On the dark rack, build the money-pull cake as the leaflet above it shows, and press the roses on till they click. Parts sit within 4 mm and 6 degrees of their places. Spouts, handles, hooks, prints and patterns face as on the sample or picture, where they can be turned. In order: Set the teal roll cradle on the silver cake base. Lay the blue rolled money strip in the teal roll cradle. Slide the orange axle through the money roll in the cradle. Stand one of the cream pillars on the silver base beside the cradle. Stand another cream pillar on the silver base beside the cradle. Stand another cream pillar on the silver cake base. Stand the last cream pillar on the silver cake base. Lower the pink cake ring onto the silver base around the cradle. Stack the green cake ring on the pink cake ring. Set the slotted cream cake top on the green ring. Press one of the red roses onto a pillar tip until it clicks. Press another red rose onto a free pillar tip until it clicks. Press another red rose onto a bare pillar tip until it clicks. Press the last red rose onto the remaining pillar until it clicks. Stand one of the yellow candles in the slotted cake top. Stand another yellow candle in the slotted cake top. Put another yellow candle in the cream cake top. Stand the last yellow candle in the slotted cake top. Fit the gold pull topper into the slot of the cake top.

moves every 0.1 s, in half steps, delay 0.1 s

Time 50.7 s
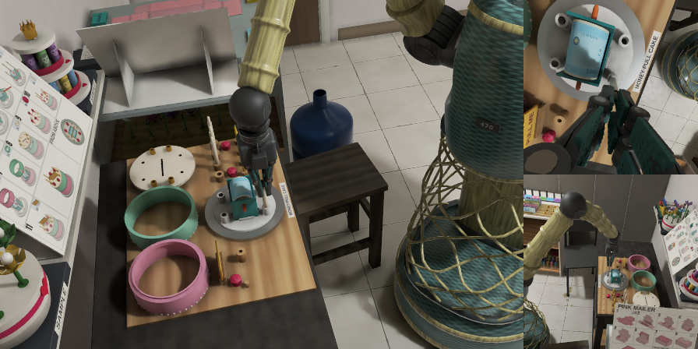C544 R475740495501600500599499515006e522603572

hold
hold
R501500498500500500516
hold
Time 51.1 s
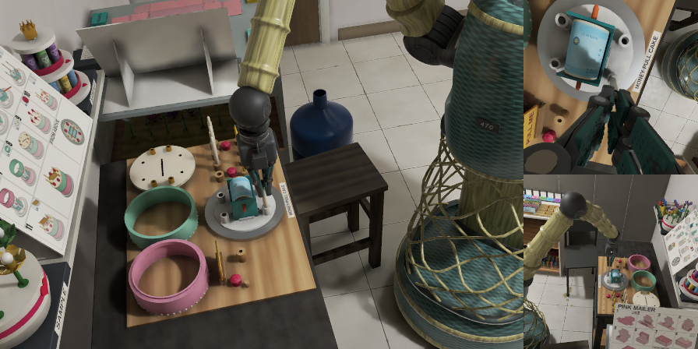C544 R475740495501600500599499515006e522603571

hold
hold
R502498501
hold
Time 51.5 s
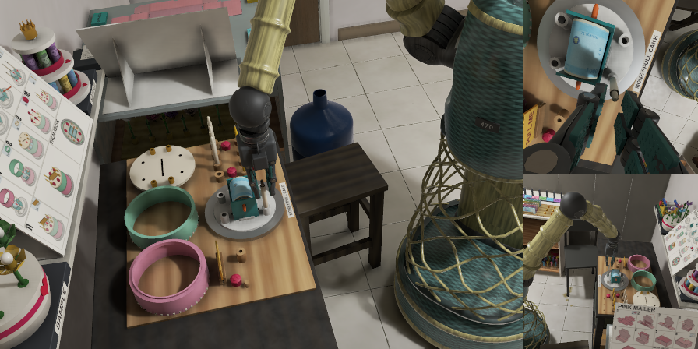C544 R475741495501600500599499515022e522603571

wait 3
R500500500
hold
hold
R500494500
R500486500
R500476500
